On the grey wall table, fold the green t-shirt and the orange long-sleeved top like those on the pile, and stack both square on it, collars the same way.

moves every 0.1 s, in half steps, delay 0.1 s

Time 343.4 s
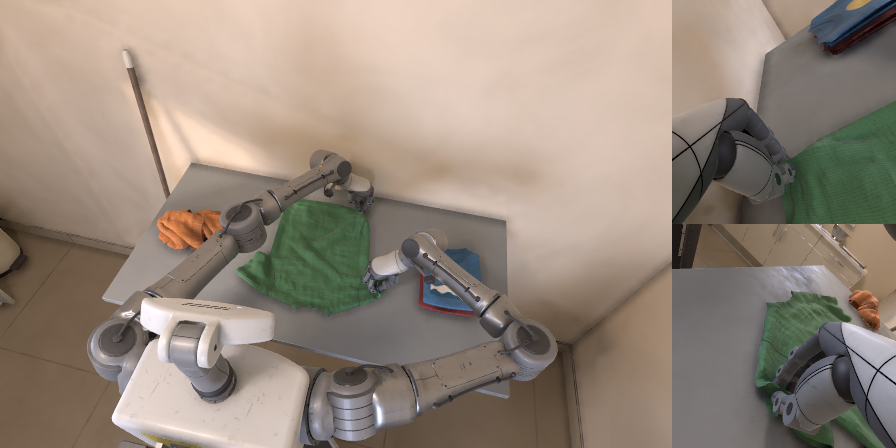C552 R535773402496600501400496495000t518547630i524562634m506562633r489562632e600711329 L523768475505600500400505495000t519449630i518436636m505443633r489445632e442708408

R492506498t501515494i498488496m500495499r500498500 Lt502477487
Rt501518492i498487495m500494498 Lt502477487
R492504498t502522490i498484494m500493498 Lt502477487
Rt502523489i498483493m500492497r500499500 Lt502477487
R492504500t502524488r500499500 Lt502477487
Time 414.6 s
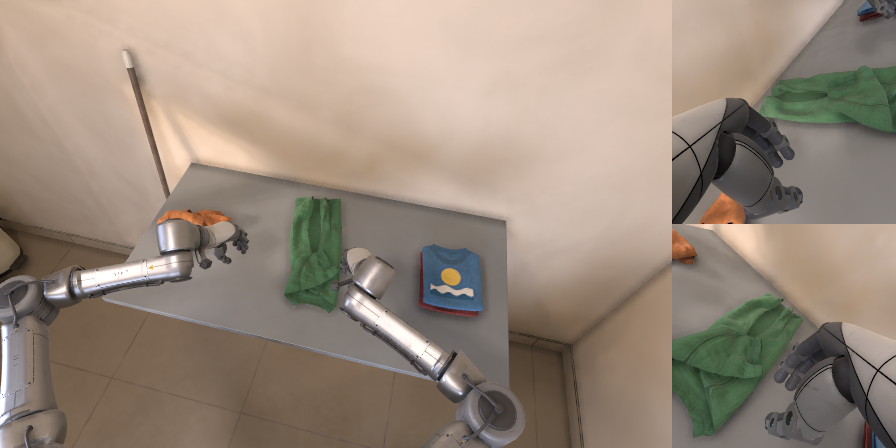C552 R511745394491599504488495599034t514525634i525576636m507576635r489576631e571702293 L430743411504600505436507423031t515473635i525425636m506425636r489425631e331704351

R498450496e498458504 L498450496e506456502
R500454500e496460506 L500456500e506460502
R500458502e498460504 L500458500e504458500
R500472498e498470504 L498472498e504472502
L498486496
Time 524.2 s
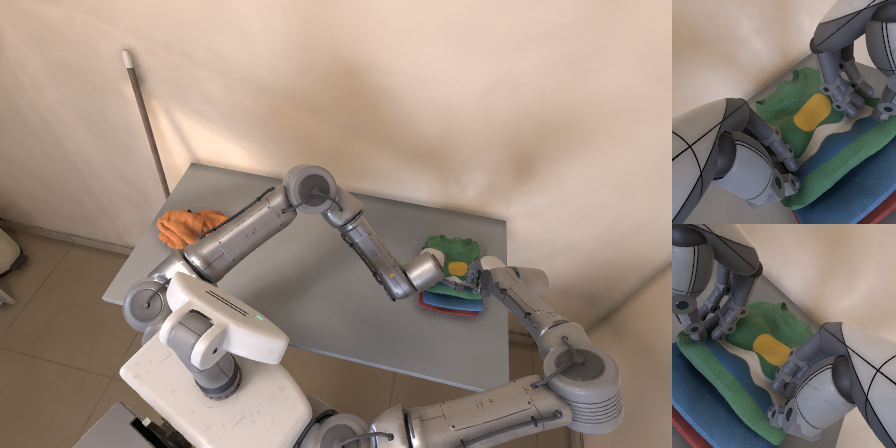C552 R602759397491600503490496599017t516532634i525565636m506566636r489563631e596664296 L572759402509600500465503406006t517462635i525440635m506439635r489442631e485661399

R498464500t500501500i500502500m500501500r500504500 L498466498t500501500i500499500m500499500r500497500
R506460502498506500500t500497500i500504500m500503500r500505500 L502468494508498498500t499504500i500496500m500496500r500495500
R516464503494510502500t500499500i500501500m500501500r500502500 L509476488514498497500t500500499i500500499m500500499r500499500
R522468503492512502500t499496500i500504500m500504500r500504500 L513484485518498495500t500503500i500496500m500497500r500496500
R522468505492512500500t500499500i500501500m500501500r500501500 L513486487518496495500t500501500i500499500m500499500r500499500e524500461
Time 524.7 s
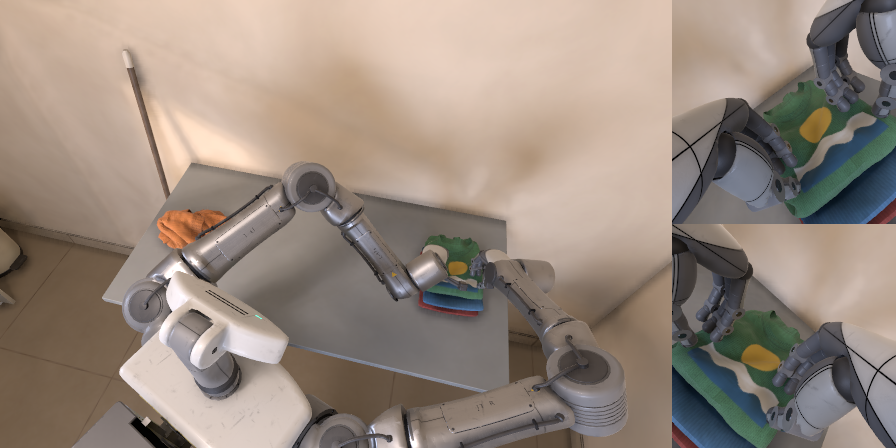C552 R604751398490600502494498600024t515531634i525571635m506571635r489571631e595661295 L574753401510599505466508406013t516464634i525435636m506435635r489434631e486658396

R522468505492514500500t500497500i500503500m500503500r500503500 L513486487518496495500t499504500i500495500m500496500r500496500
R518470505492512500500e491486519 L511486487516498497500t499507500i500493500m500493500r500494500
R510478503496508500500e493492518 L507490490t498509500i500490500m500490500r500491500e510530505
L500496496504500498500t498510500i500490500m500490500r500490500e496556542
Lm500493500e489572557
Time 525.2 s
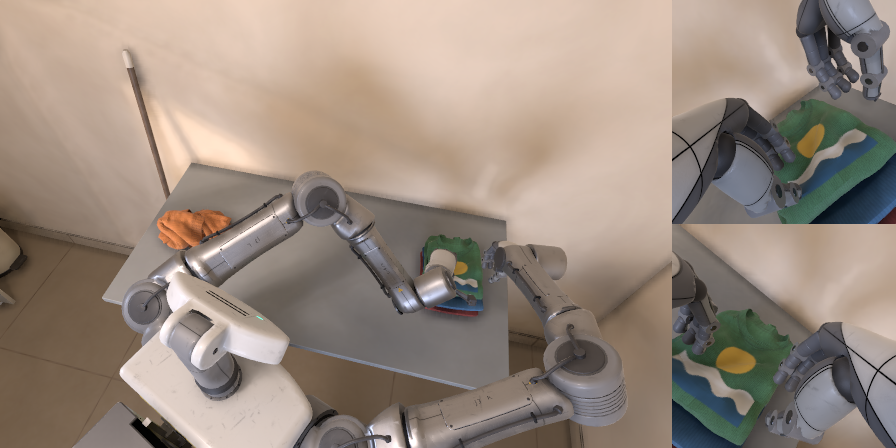C552 R609744398489599496504504600031t515527634i525574635m507574635r489575631e593657298 L578749398513597519468522408027t515471634i525428635m506428635r489427631e490658390

Le489578553
R498498500t500499500r500501500 Lt500499500i500501500m500501500r500501500e489576543
R506486500498504500500 L502494494506498498500t500502500i500499500m500499500r500498500e501558516
R516474503494510502500i500501500m500501500 L509490488514498497500t500501500r500499500e515526485
R518470503494512502500t500498500i500502500m500502500r500501500 L511492485518496495500t500503500i500497500m500497500r500497500
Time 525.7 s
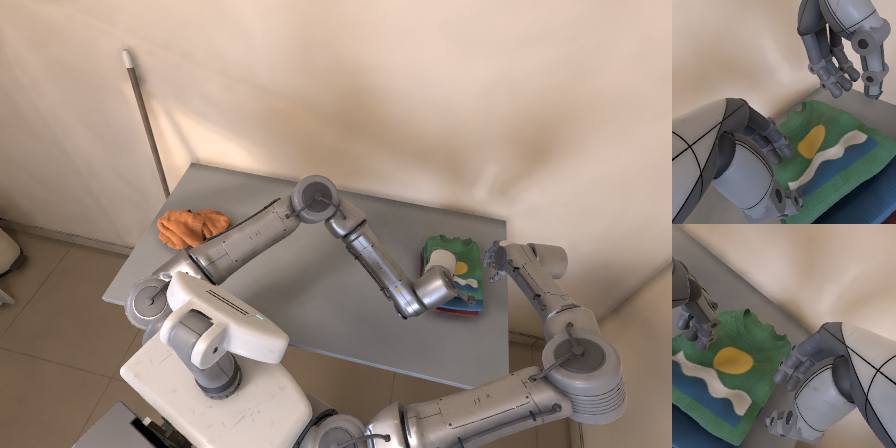C552 R611743399489599496506505600032t515527634i525574635m507574635r489575631e592656299 L578749398513596523470526408039t514477634i525421635m506421635r489420631e489675399

R516472503494512500500t500499500i500501500m500501500 L509500486518496497500t500501500i500499500m500499500r500499500
R516474503494512500500t500498500i500502500m500502500r500502500 L509506486518496497500t500502500i500498500m500498500r500498500
R514474505494512500500i500501500m500501500 L509506486520494497500i500499500m500499500r500499500
R516474505496512500500t500497500i500503500m500503500r500503500 L509506486520494497500t500502500i500498500m500498500r500498500e526536461
R514474503496512500500 L511504487518496497500m500499500r500499500e522550471
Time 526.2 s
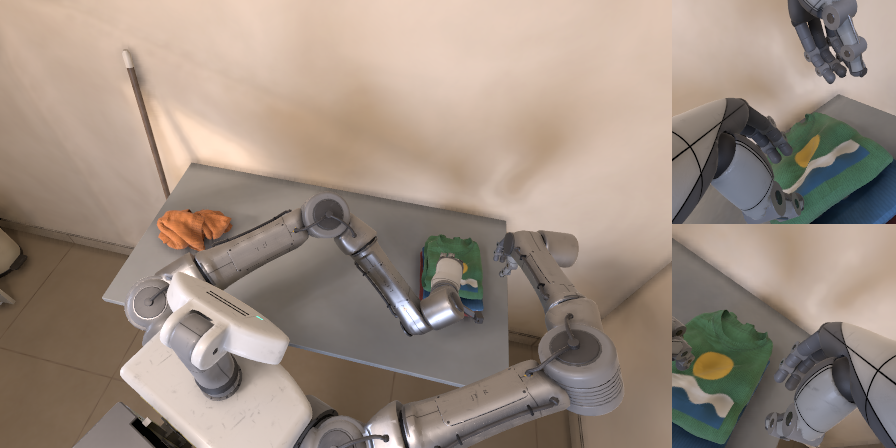C552 R616736400487599491517511598036t514525634i525577635m507577635r489577632e591653301 L582749395514591540474542413045t514479634i525419635m506418635r489418631e495679390

R508482500 L504504492512498499500e506568498
Le497580516
L496500502e491584519
L496498502500500498500e485586517
Le485586509
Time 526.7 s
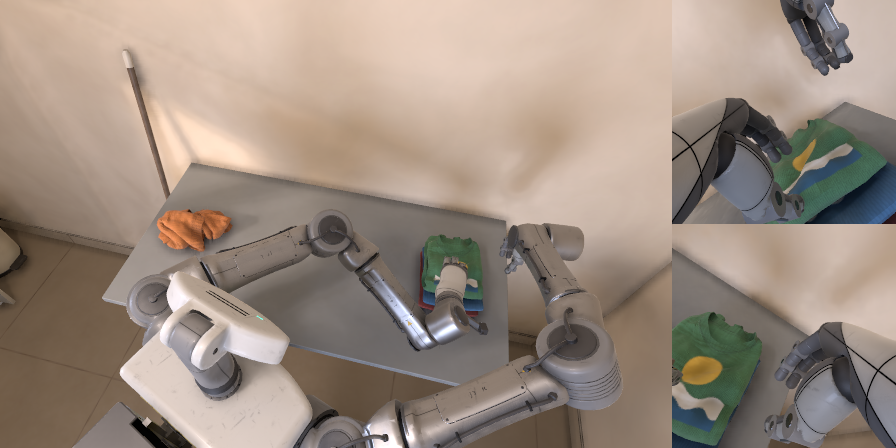C552 R618734400487599491521512597040t514523634i525579635m507579635r489579632e590652302 L583750394514588546476548416047t513480634i525418635m507418635r489417631e494698392

R498496498500502500500 Lt500501500m500499500r500499500e490580499
R504490500498506500500t500498500i500501500m500501500r500501500 L500502496508498498500
R510480503496508500500 L507506490514496497500
R512474501496512500500m500501500r500501500 L509510488518496495500
R510474499496514502500 L505516488518496495500
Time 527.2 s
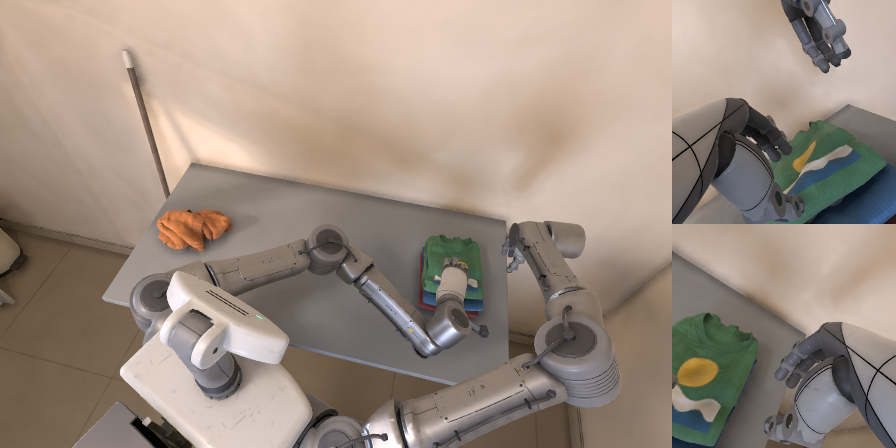C552 R620731401486598489526514596042t514521634i525580635m507580635r489580632e589651303 L584751393514584552478554419048t513481634i525418635m507417635r489416631e495709388

R508472498496514502500 L503520490516496495500
R506474498496514500500 L502520492514496497500
R504482498496510500500 L500512494510496497500
hold
hold
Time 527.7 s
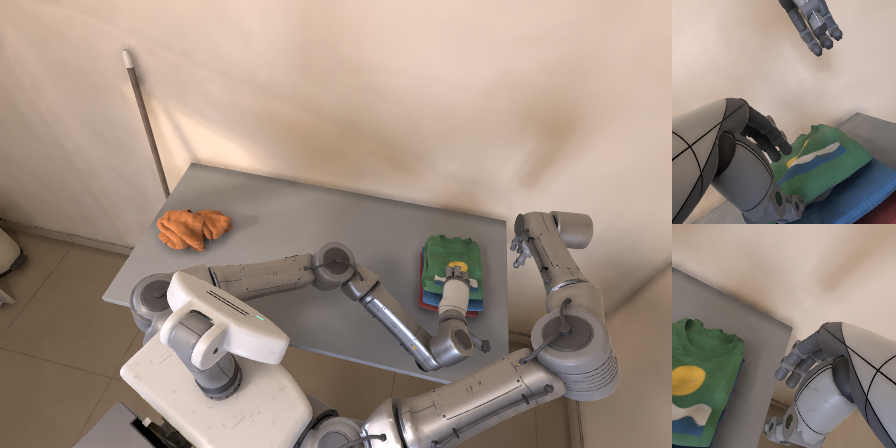C552 R622726400484598488536517592043t514521634i525580635m507580635r489580632e588649304 L586755391515577562483564425048t513481634i525418635m507417635r489416631e497713381

hold
hold
R496496500
hold
L496496500
hold
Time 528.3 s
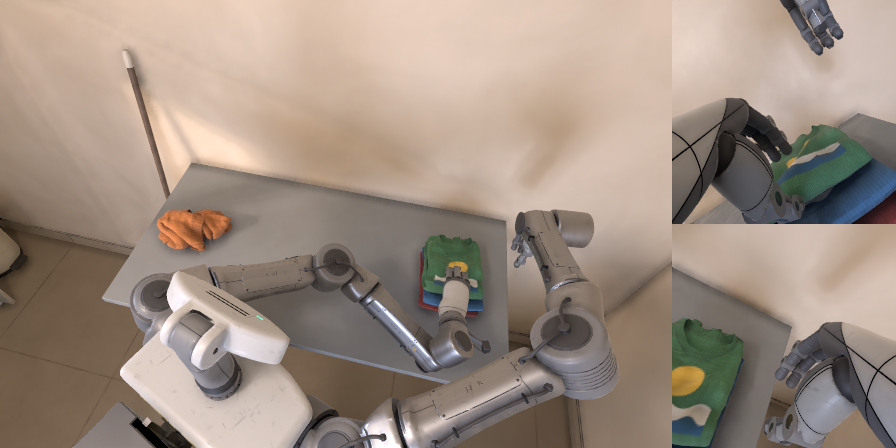C552 R622726400484598488536517592043t514521634i525580635m507580635r489580632e588649305 L586755391515577562483564425048t513481634i525418635m507417635r489416631e497713381

hold
L496504500502500500500e504496492
L496510500504500498500e505496490
L496512500506500498500e503506488
L496510502e499520490
L498506506504500500500
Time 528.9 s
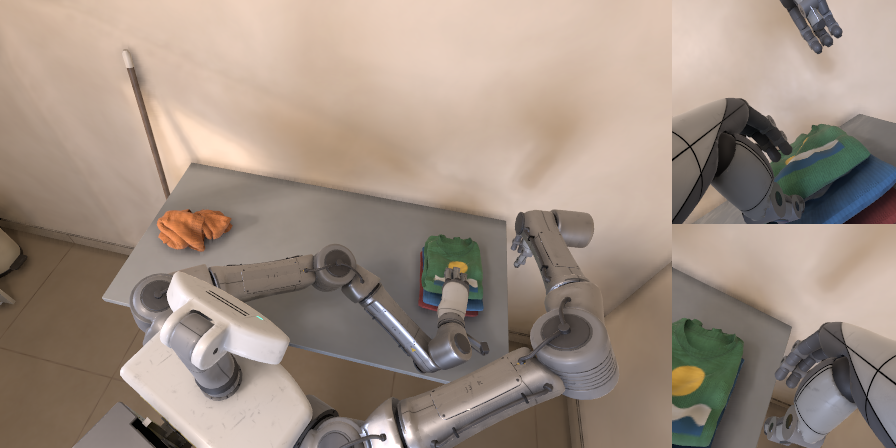C552 R622726400484598488536517592043t514521634i525580635m507580635r489580632e588649305 L586757392515575565483566427048t513481634i525418635m507417635r489416631e497713380

L497502510m500501500r500501500
L497500510504500498500
L499500512
L499500512504500498500
L497500512t500501500r500501500
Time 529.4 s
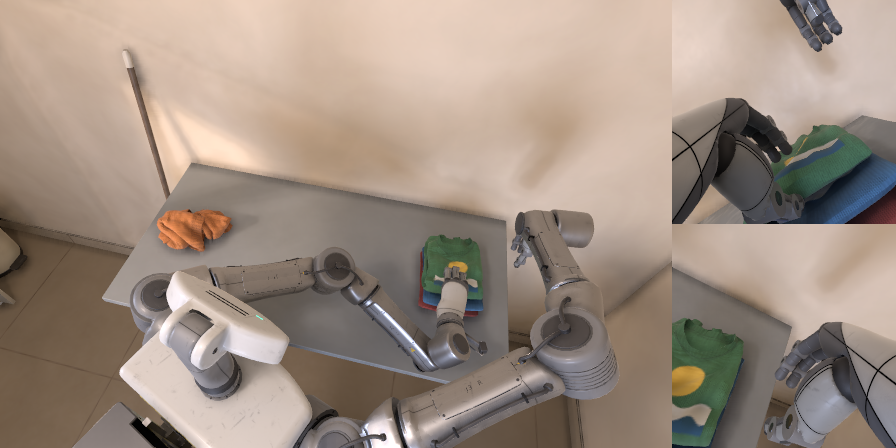C552 R622726401484598488536517592043t514521634i525580635m507580635r489580632e588649305 L586758394515573567484569429046t514480634i525418635m507418635r489417631e497715380

L497500510t500500501i500501500m500501500
L497500510502500500500t500499500i500502500m500502500r500502500
L497500510t500498500m500501500r500504500
L497500510502500498500t500492499i500505500m500503500r500506500
L497500510t501488498i500507499m500504499r500505500
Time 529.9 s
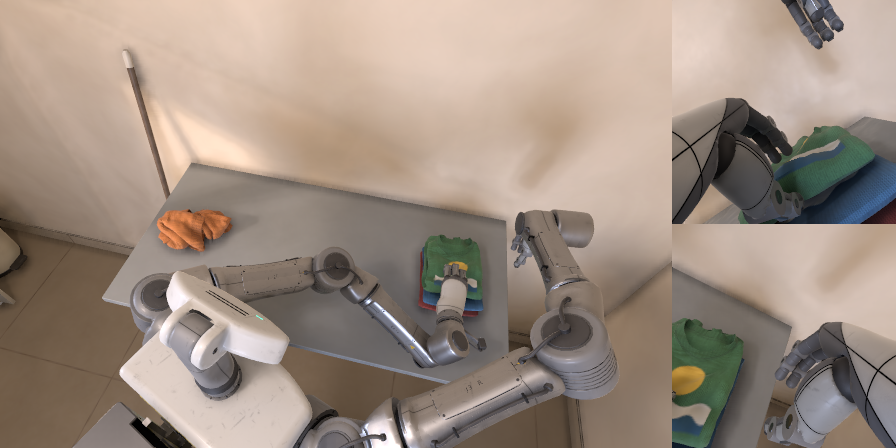C552 R622726400484598488536517592043t514521634i525580635m507580635r489580632e588649305 L586758397515571568484570430043t514478634i525419635m506419635r489420631e496715381

L498498508t501487498i499508499m500505499r500504500
L498498506502500500500t499505500i500498500m500499500r500497500
Lt498511502m500498501
Lt498514502
Lt499507501
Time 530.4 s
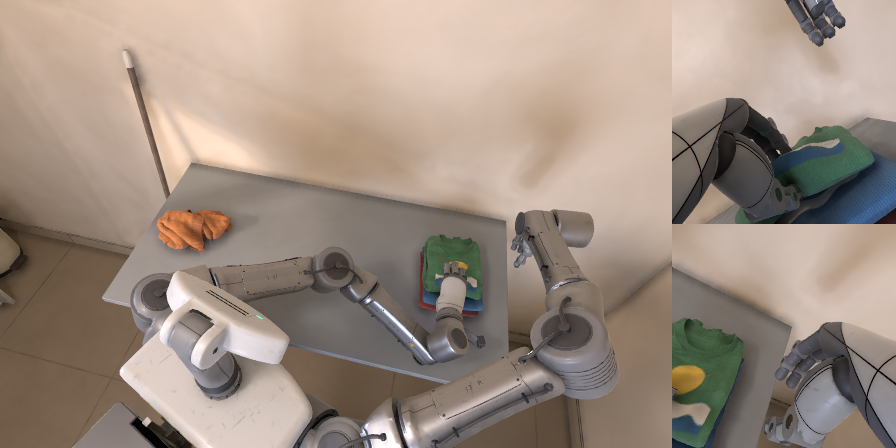C552 R622726401484598488536517592043t514521634i525580635m507580635r489580632e588649305 L587758399516571569484571431037t514475634i525422635m507421635r489421631e496716381

Lt499506500
Lt499506500
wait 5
Lt499504501
hold
Lt499503501
L496498500
hold
hold
hold
hold
L496500502492502502500t500501500i500501500m500501500r500501500
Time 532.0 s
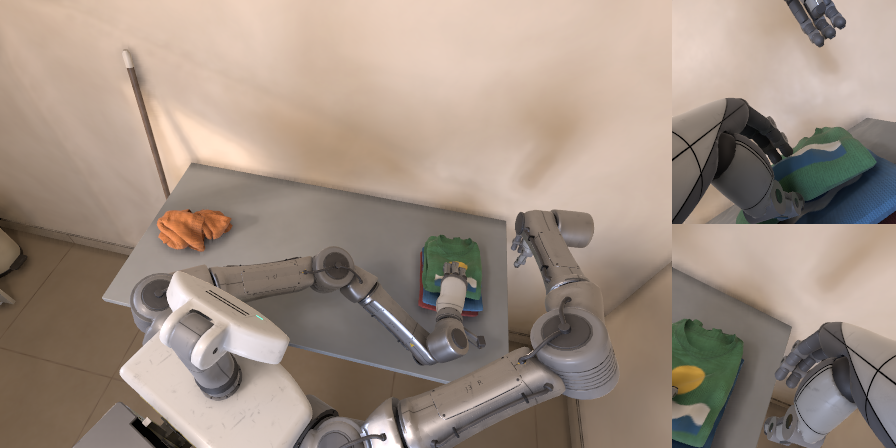C552 R622726400484598488536517592043t514521634i525580635m507580635r489580632e588649305 L587758399516571569484571431042t514479635i525421635m507421636r489420631e496716381

L498500504484502503500t500498500m500502500
L498500506480500505500t500496499r500504500e501478512
L498500506478500505500t501491498i500504499m500503499r500506500e505468512
L498498506478500505500t501487497i500507499m500504499
L498498506480500505500t501486497i499507499m500504499e501478510
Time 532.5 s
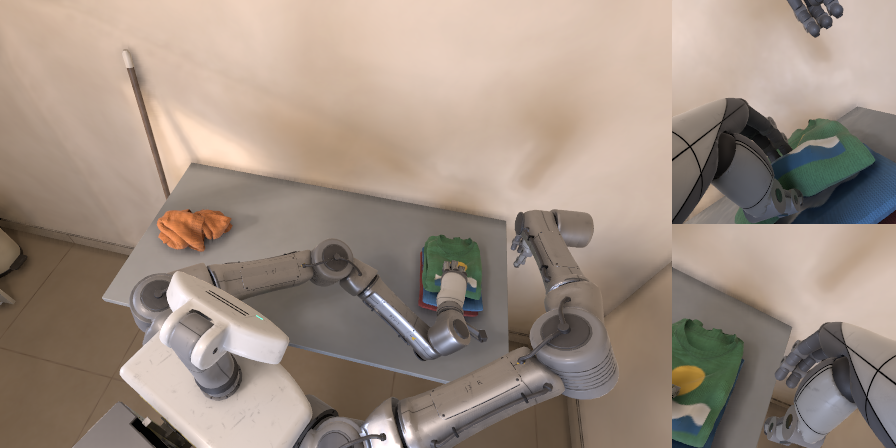C552 R622726401484598488536517592043t514521634i525580635m507580635r489580632e588649305 L587759399514580559482560422035t515474634i525423635m506423635r489424631e496711385

L498498506480500505500t500490498i499505499m500503499r500502500e504468508
L498498506480500505500t500492498i499505499m500504499r500503500e506466506
L498498504484500503500t499495499r500503500
L498500502486500503500t499494499i500505500m500504500r500503500
L496500502488500503500t500491498i500506499m500504500r500503500
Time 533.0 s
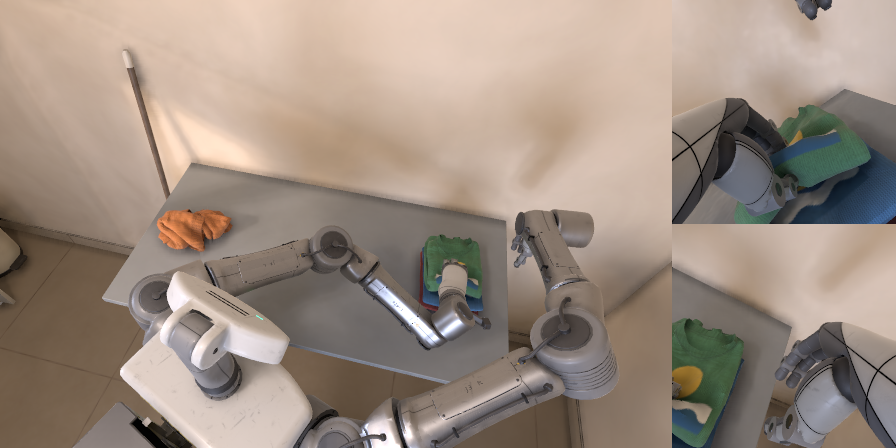C552 R622726400484598488536517592043t514521634i525580635m507580635r489580632e588649304 L587760400510590543479544413013t517459631i524431634m506429634r489429631e495704389

L496500502490500503500t500488496i500508498m500505499r500503500
L496502500490500501500t500488496i499509498m500506499r500504500e502492500
L496502500490500501500t500488496i499510498m500506499
Lt500487495i499510497r500503500
L496500498500500500500t501483493i499513496m500507498r500503500
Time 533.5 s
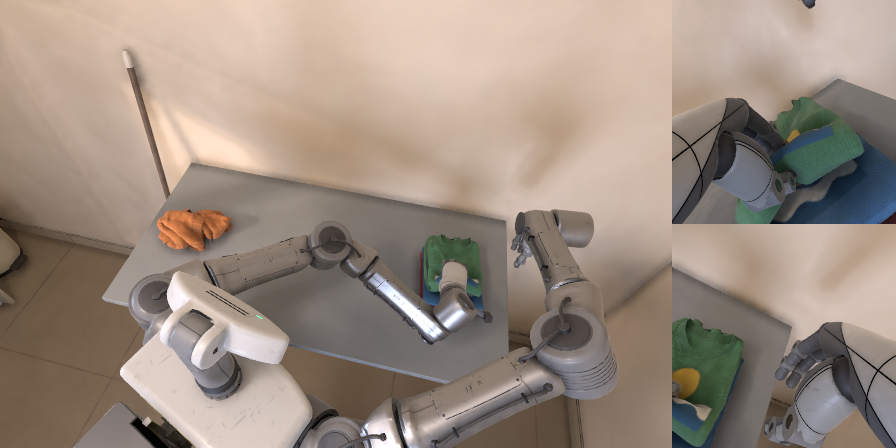C552 R622726400484598488536517592043t514521634i525580635m507580635r489580632e588649304 L587761400508594534479535409006t518456631i524434634m507433634r489433632e495702390

L496500496t501482492r500504500
L496502496504500498500t502479490i499515495m499508497
L496500496504500498500t502476489i498517494m499509497
L496500496504500500500t502475488m499510497r500503499
L496500496504500500500t502475487i497518493m500510496
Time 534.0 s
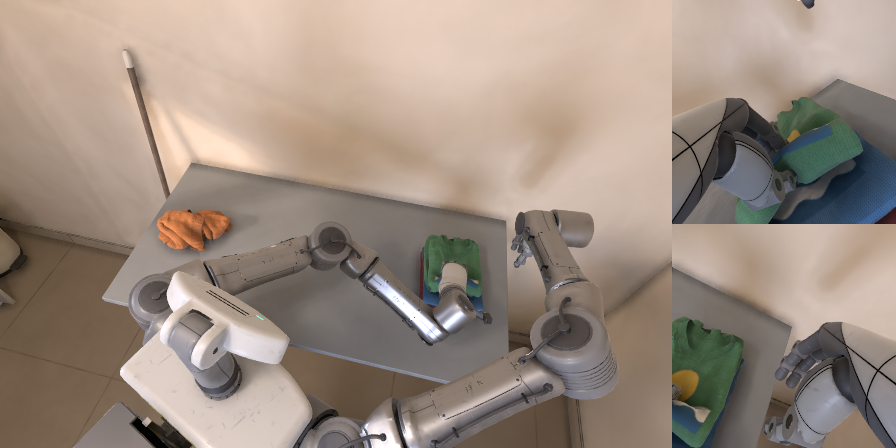C552 R622726401484598488536517592043t514521634i525580635m507580635r489580632e588649304 L587761400509593536479537410004t518455631i525435634m506434634r489435632e495703390

L494502496504500498500t503474487i498519493m500511496r500504499
L494502496t503474487
L496502496502500498500t503474487
L496500496t503473486i497520492m500511495r500504499
Lt503473486
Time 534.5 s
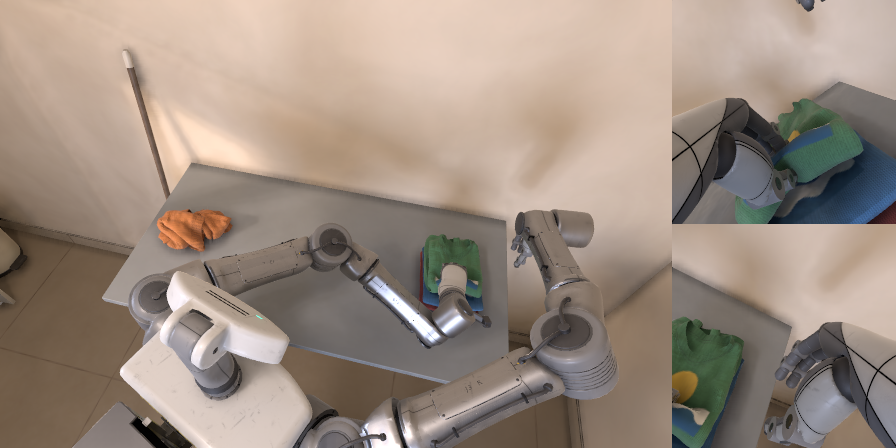C552 R622726401484598488536517592043t514521634i525580635m507580635r489580632e588649305 L586761399510591539479540411003t518455632i525435635m506435635r489437632e495703389

Lt503473486
Lt503473486
Lt503473486
Lt503473486
Lt503473486
Lt503473486
Lt503473486
Lt503473486
Lt503473486
Lt503473486
Lt503473486
Lt503473486
Lt503473486
Lt503473486e496520498
Lt503473486e494548496
L496500500500500500500t503473486e490566493
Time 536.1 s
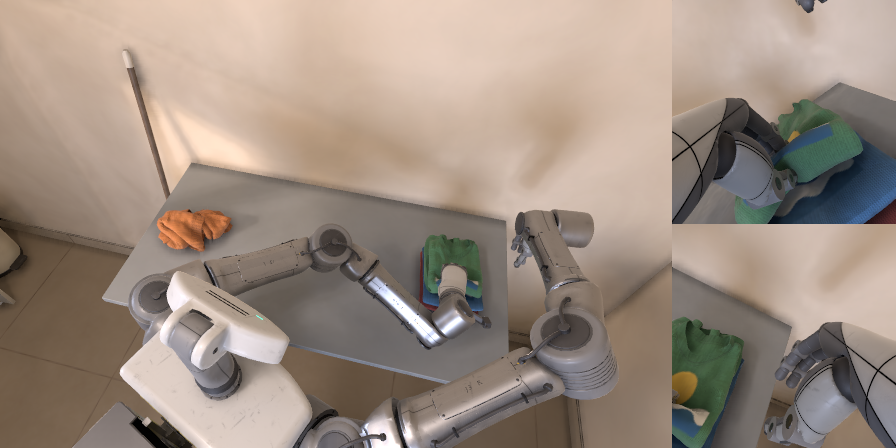C552 R622726400484598488536517592043t514521634i525580635m507580635r489580632e588649304 L586761399510591540479541411003t518455632i525435635m507435635r489438632e495704389

L496500500t503473486e489574487
L496500498502500500500t503473486e491566481
L496496496508500498500t503473486e497534484
L494492494512500497500t503473486e505502490
L494488494514500495500t503473486e508490492
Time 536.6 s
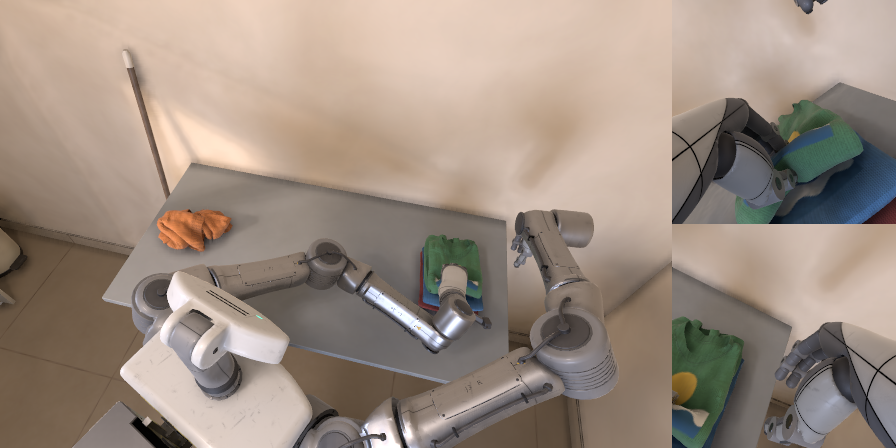C552 R622726401484598488536517592043t514521634i525580635m507580635r489580632e588649304 L586761399510590542479543412003t518455632i525435635m507435635r489438632e493718387

L494488492514500495500t503473486e509490490
L495492490514500497500t503473486e511490487
L495496486514500497500t503473487e511492483
L495498484514500497500t503473487
L495498484514500497500t503473487
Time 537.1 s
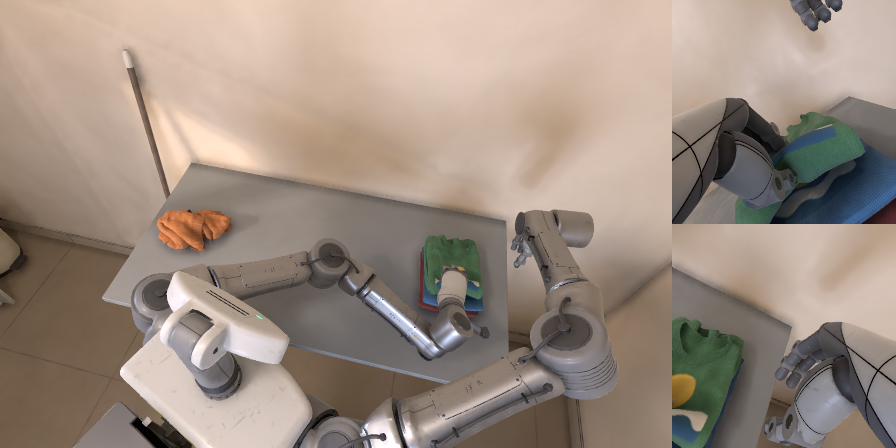C552 R622726401484598488536517592043t514521634i525580635m507580635r489580632e588649305 L586759396513583554481555419003t518454632i525435635m507435635r489439632e495716385

L495498486512500497500t503473486m499512495
L495500486512500497500t503473486
L495500484514500497500t503473486
L493498486514500497500t503473486i497521491r500502500
L495498490t503473486e501514486
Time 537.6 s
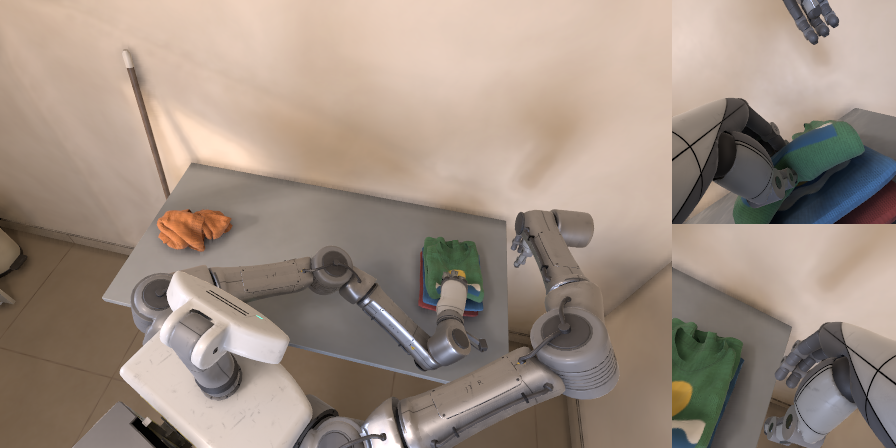C552 R622726401484598488536517592043t514521634i525580635m507580635r489580632e588649305 L586759393515576564483565426003t518454632i525435635m507435635r489439632e496718381

L496498496t503473486
Lt503473486
Lt503473486
Lt503473486
Lt503473486
Lt503473486e498516494
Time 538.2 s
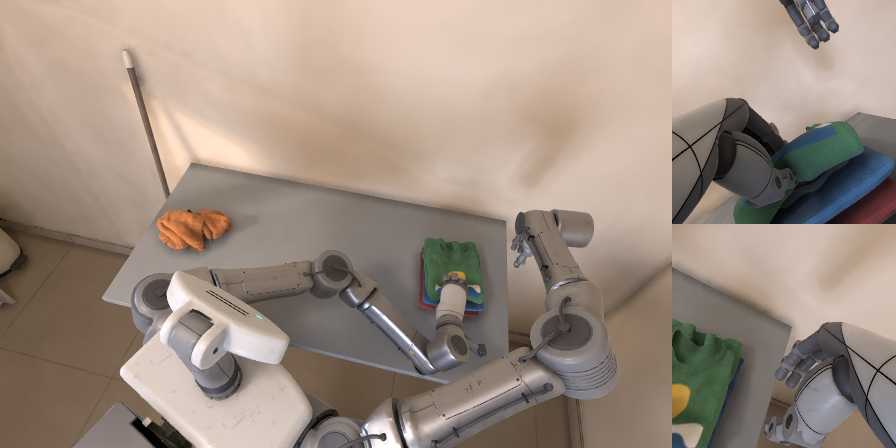C552 R622726401484598488536517592043t514521634i525580635m507580635r489580632e588649305 L585759392515574565483567428003t518454632i524435635m507435635r489440632e496719380

Lt503473486e495530490
Lt503473486
L494498496t503473486
L494500492t503473486
L495498490t503473486
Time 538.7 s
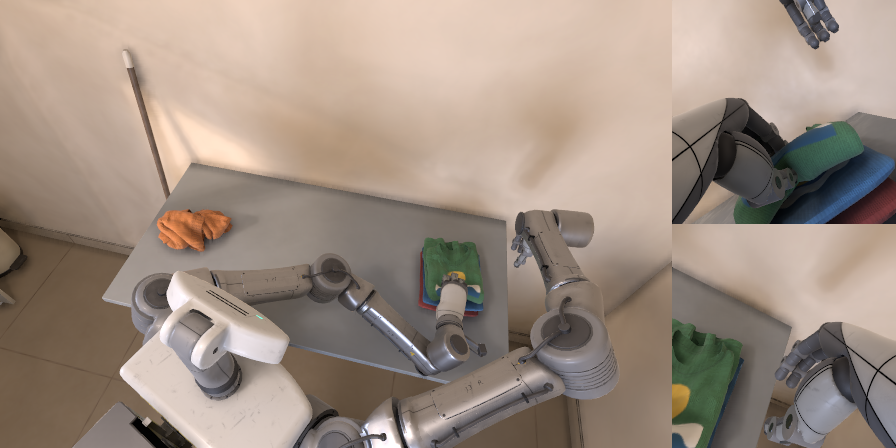C552 R622726401484598488536517592043t514521634i525580635m507580635r489580632e588649305 L585759391515574565483567428003t518454632i524435635m507435635r489440632e495723379

L495498490t503473486e506490494
L495498490t503473486e508486494
L494498492498500500500t503473486e508484496
L496498496490500501500t503473486e506476504
L498498502482500503500t503473486e505472510
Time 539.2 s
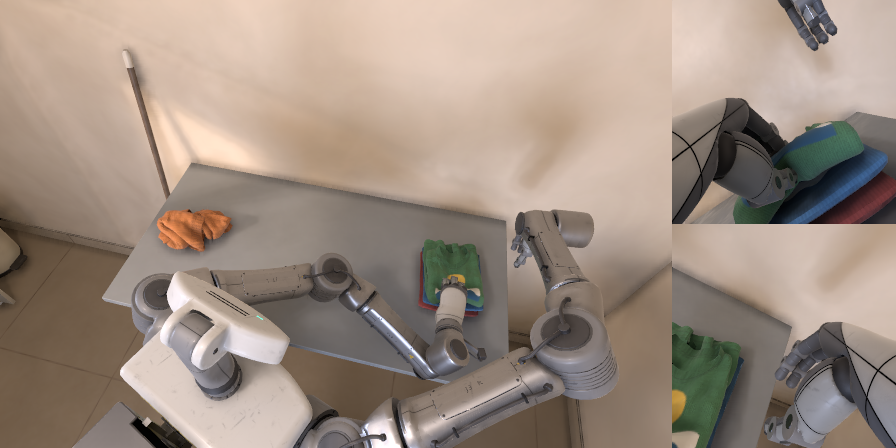C552 R622726401484598488536517592043t514521634i525580635m507580635r489580632e588649305 L585759389515575565483567427003t518454632i524435635m507435635r489440632e496720379

L498498504478500505500t503473486e503470514
L498500504478500507500t503473486e503468514
Re497504510 L498500504478500507500t503473486e503466512
L498498504480500505500t502475487i498520492m499511495e503468512
L498496504482500503500t502477489i498518493m499510496e499472512
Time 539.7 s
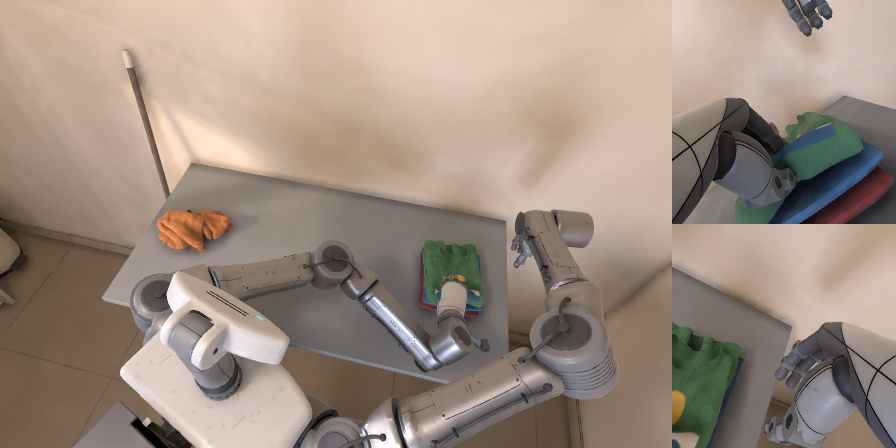C552 R622726400484598488536517592043t514521634i525580635m507580635r489580632e588649305 L585760390512586550480552417003t518454632i524435635m507435635r489440632e496712384

L498498506484500503500t501482492i499516495m499509497
L498498506486500503500t501487495i499512496m499507497e500482508
L498498506488500503500t500489496i499511497m500506498
L500496506488500503500t500494498i499507497m500504498r500499500e502480504
L500498506486500503500t499503500i500502499m500501499r500495500e502478504
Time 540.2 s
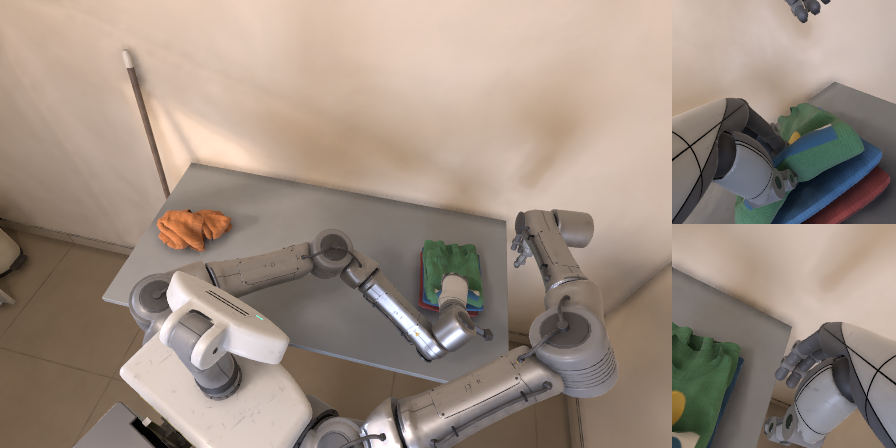C552 R622726400484598488536517592043t514521634i525580635m507580635r489580632e587648305 L585760391509593537479538410004t518456633i524435636m506436636r489440632e496705387

L498498506486500503500t498510502i500497500m500497500r500492500
L498498506488500503500t499508502i500499501m500498500e500484504
L498498506488500503500t498510501i500495500m500495500r500492499
L500496506488500501500t499506500i501497500m500497500r499495499e500482504
L498498504488500501500t499506500i501493500m500495500r499493499
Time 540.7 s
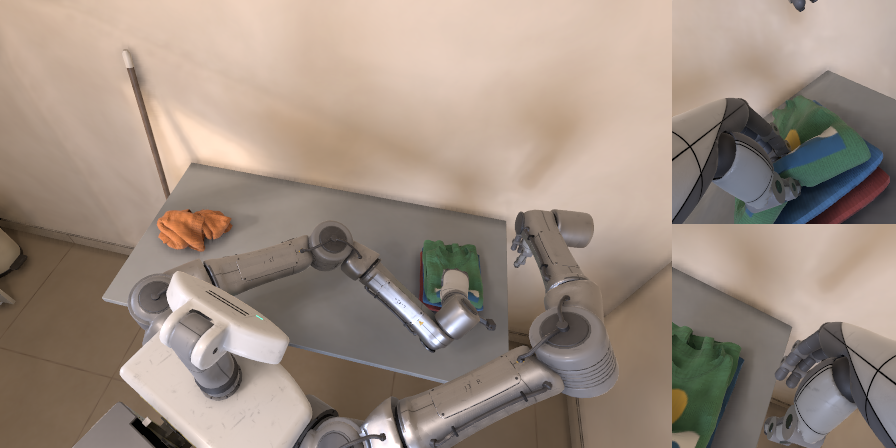C552 R622726400484598488536517592043t514521634i525580635m507580635r489580632e587648305 L585760392506596526478526406018t516467635i524433635m506432635r489431631e495700390

L498496502490500501500t500499500i501496500m500498500r500497500e502482500
L498496500492500502500t500502500i500494500m500495500r500497501
L498496500492500502500t500501500e504484496
L496498502492500502500t499505500i500493500m500494500r500496501
L496496502492500502500t500502500i500496500m500498500r500499500
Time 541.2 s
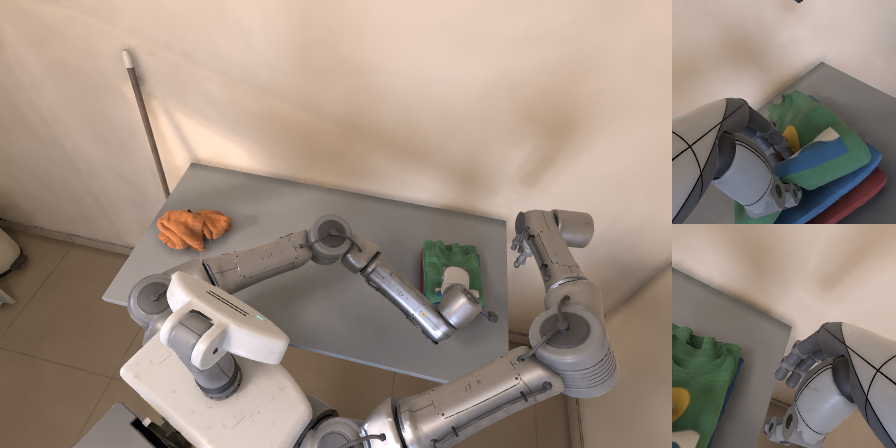C552 R622726400484598488536517592043t514521634i525580635m507580635r489580632e587648305 L586760392505598518478519404028t515471634i525426635m506427635r488426631e495696390

L498498500492500502500t499504500i500494500m500496501r500495500
L498498500492500502500m500499500r500497500
L498498498494500502500t499505500i499494500m500495500r500493500e500498496
L498496500496500502500t500502500i499497500m500497500r501496500e504488492
L498496498496500502500t499505499i499495500m500493500r501493500
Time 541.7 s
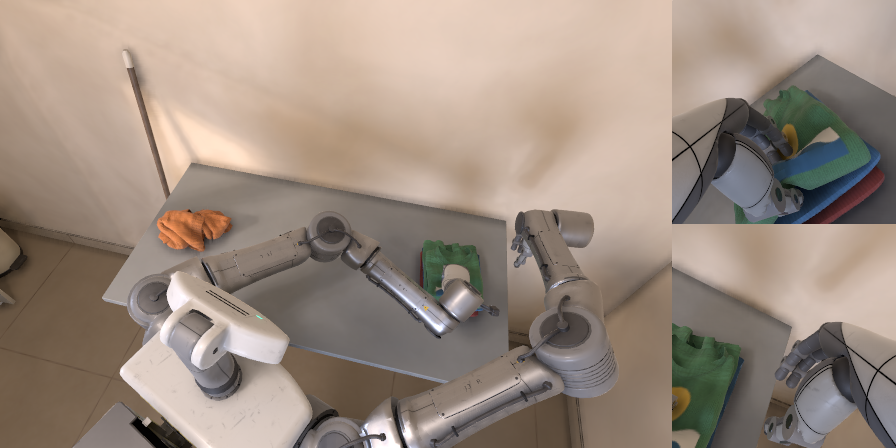C552 R622726401484598488536517592043t514521634i525580635m507580635r489580632e587648305 L586760392503599511477511403040t514476634i525418635m506422635r488420631e495694391

L496496498494500500500t500502499i500498500m500496500r500496500
L496496498494500500500t499505500i501498500m500494500r500493500
Lt499507500i501496500m500492500r500491500
L498498500498500502500t499507500m500491500r500490500
Lm500495500
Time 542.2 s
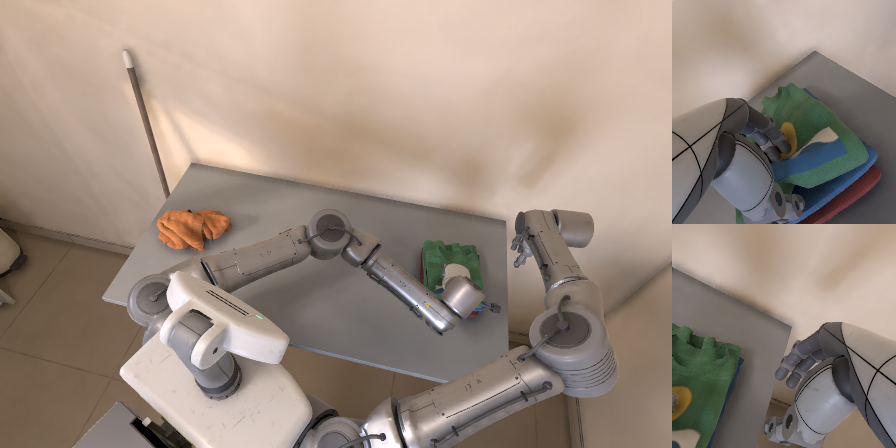C552 R622726401484598488536517592043t514521634i525580635m507580635r489580632e587648305 L586760391502600507477507403053t513483634i525414635m507413635r489411631e495693391

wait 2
Lr499500500
Lm500500501r499501500
Lr500502500
Lr500503500
Lm500501500r500503500
L496494500t500499500i500501500m500502500r500502500
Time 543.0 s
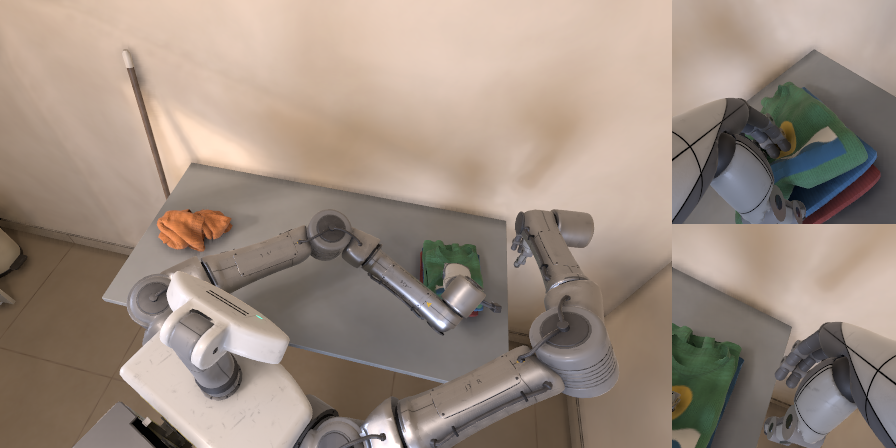C552 R622726401484598488536517592043t514521634i525580635m507580635r489580632e587648305 L586760391501600507477507403059t513486634i525412635m506411636r489408631e495693391

L496482500t500496500i500502500r500504500
L496468500t500491500i500505500m500502499r500507500e502474498
L496462500t500499500i500501500r500503500e502470496
R494498500t500502500i500499500m500499500r500499500 L494462502t500493500i500504500m500504500r500504500e498478502
R484506505502494498500t500501500 L485468513496504498500t500501500i500501500m500501500r500501500e487482523
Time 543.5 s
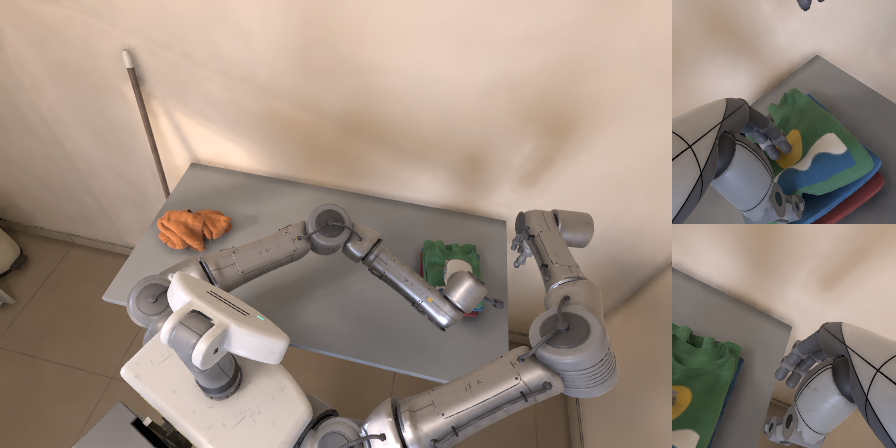C552 R622726401484598488536517592043t514521634i525580635m507580635r489580632e587649305 L586754391502600507477507403051t513481634i525415635m506414635r489414631e495689392

R473514508504488498500t500502500i500498500m500498500r500498500 L476474529494506498500t500498500i500503500m500504500r500504500
R469516512504486498500t500505500i500498500 L472476536492506498500t500497500i500503500m500501500
R469516512504488500500t500502500m500498500r500498500 L472476536492506498500t501489498i499507499m500503499r500504500
R467518512504488500500t500504500i500498500 L472476534492508498500t500499500i500502500m500502500r500502500
R469516510504486498500t500501500m500498500r500498500 L472476534492508498500t500499500i500503500m500504500r500504500
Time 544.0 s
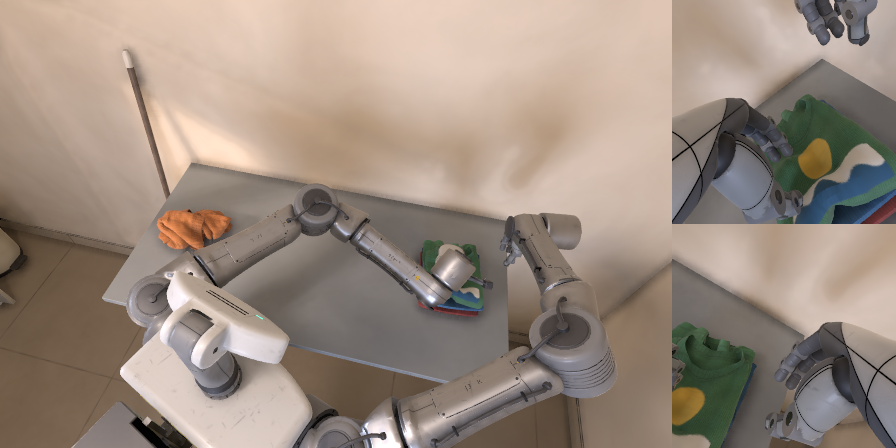C552 R616730403486598489527514595036t514525634i525577635m507578635r489578632e588650305 L580747399504600501473502404038t515474633i524422635m506417635r489419631e488684402

R469516510504486498500t500504500i500498500 L472476534492506498500
R469516510504486498500t500501500m500498500r500498500 L472476534492506498500t500498501i500504501m500504501r500504500
R469516512504488500500t500504500i500498500e501514516 L474476535492506498500m500504501r500503500e464488536
R471514510502488500500t500499500i500499500 L474480531492506498500t500499500i500501500m500500501e468488530
R482508507 L483486519t501490498i500506499m500504499
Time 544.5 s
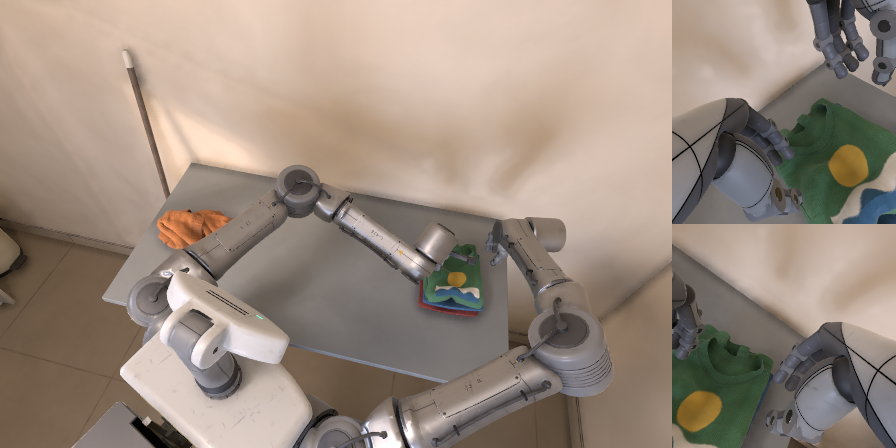C552 R609735407488599491514511598030t515529634i525574635m507575635r489575631e589652307 L573741408507600493466496406034t514474634i525425636m506423636r489424631e476680415

Lt500499500i500500499m500502500
R498498498502500500500
Li500497500
hold
Lt500501500
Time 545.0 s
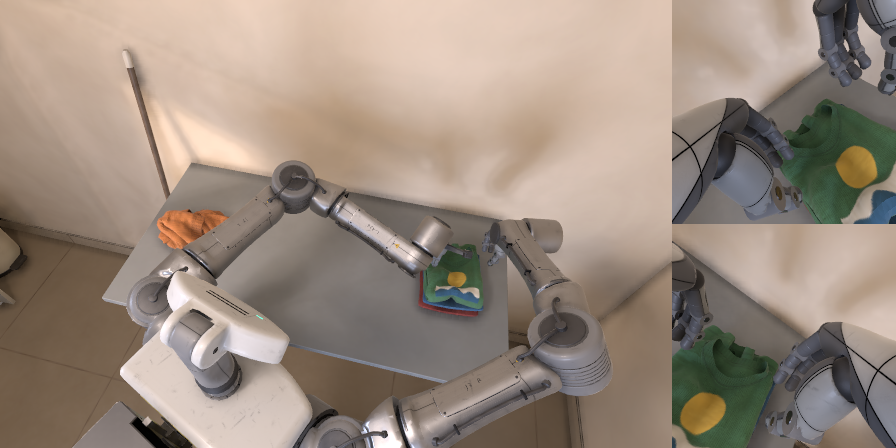C552 R608736407488599491513510599032t515527634i525574635m507575635r489575631e589653307 L573741409506600493466495406032t515473634i525425635m506425636r489425631e475679416

hold
R494496500 L496500500
hold
hold
Rm500499500 L496500502i500499501
R492510504502494498500 L498506508500500498500t500498499i500499500m500501499
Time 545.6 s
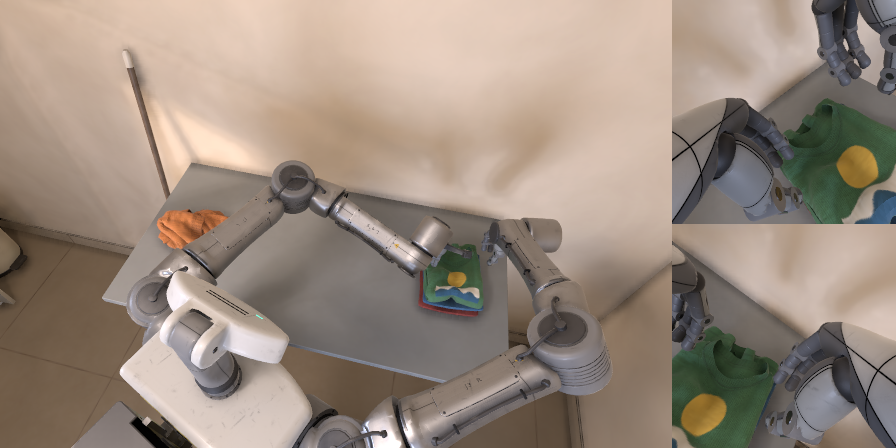C552 R608736407488599491513510599032t515527634i525574635m507575635r489575631e589653307 L573741409506600493466495406032t515473634i525425635m506425636r489425631e475679416

R489524509506488498500t500501500r500499500 L499514514502500498500t500499500i500501500r500501500
R487532513508486500500i500499500 L501518518504498498500i500502500m500501500
R489532511510486501500m500499500r500499500 L501518518504498496500i500501500m500501500r500501500
R489530511510486501500r500499500 L499518516504500496500t500498500r500501500
R487528511508486498500t500501500i500499500m500499500r500499500 L499518516504500496500t500493499i500503500m500502500r500501500
